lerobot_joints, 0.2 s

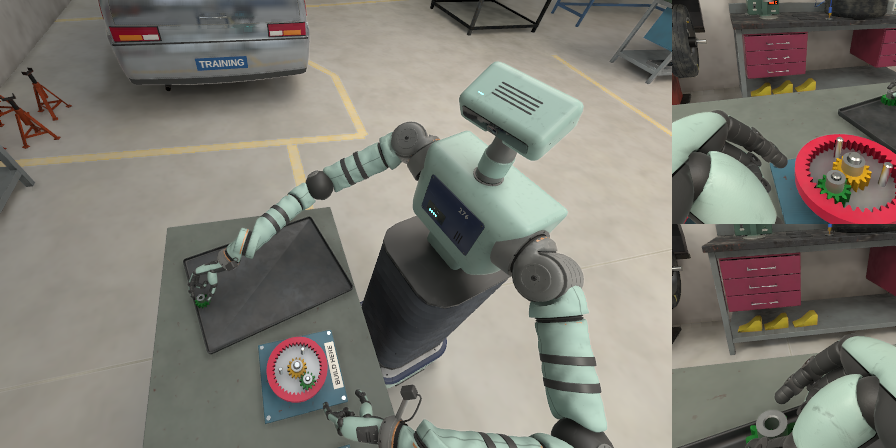R joints 54 30 -39 55 30 -39 109, 728 -193 41, 48 56 -68, 76 -65 0, 19, tips 12 17 105, 13 62 105, 5 36 62. L joints 29 64 -22 104 106 -54 46, 505 230 148, -9 -70 -71, -99 12 0, 40, tips 12 -3 104, 13 -75 106, 5 -36 62. Torso joints 280. Base. Camera 626 301 878, -34 -53 -77, -89 46 8
{"right_j1.pos": 53.8, "right_j2.pos": 29.6, "right_j3.pos": -39.4, "right_j4.pos": 55.1, "right_j5.pos": 30.3, "right_j6.pos": -39.0, "right_j7.pos": 109.3, "right_grip.pos": 24, "right_thumb_x.pos": 12.3, "right_thumb_y.pos": 17.3, "right_thumb_z.pos": 104.8, "right_index_x.pos": 12.8, "right_index_y.pos": 62.1, "right_index_z.pos": 105.1, "right_middle_x.pos": 5.5, "right_middle_y.pos": 36.3, "right_middle_z.pos": 62.1, "left_j1.pos": 29.2, "left_j2.pos": 64.4, "left_j3.pos": -21.6, "left_j4.pos": 103.9, "left_j5.pos": 105.7, "left_j6.pos": -54.1, "left_j7.pos": 45.9, "left_grip.pos": 50, "left_thumb_x.pos": 12.2, "left_thumb_y.pos": -3.2, "left_thumb_z.pos": 104.2, "left_index_x.pos": 12.8, "left_index_y.pos": -75.3, "left_index_z.pos": 105.7, "left_middle_x.pos": 5.3, "left_middle_y.pos": -36.2, "left_middle_z.pos": 62.1, "t1.pos": 280.3, "forward.pos": 0.0, "left.pos": 0.0, "turn_left.pos": 0.0}

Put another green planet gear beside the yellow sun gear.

{"right_j1.pos": 53.8, "right_j2.pos": 28.7, "right_j3.pos": -39.5, "right_j4.pos": 53.0, "right_j5.pos": 29.1, "right_j6.pos": -37.1, "right_j7.pos": 109.0, "right_grip.pos": 14, "right_thumb_x.pos": 13.2, "right_thumb_y.pos": 23.5, "right_thumb_z.pos": 104.8, "right_index_x.pos": 12.8, "right_index_y.pos": 58.5, "right_index_z.pos": 105.1, "right_middle_x.pos": 5.5, "right_middle_y.pos": 36.4, "right_middle_z.pos": 62.2, "left_j1.pos": 29.2, "left_j2.pos": 64.4, "left_j3.pos": -21.6, "left_j4.pos": 104.0, "left_j5.pos": 105.7, "left_j6.pos": -54.1, "left_j7.pos": 45.9, "left_grip.pos": 50, "left_thumb_x.pos": 12.5, "left_thumb_y.pos": -3.7, "left_thumb_z.pos": 104.2, "left_index_x.pos": 12.1, "left_index_y.pos": -75.8, "left_index_z.pos": 105.5, "left_middle_x.pos": 5.3, "left_middle_y.pos": -36.2, "left_middle_z.pos": 62.2, "t1.pos": 280.3, "forward.pos": 0.2, "left.pos": 0.1, "turn_left.pos": 0.0}
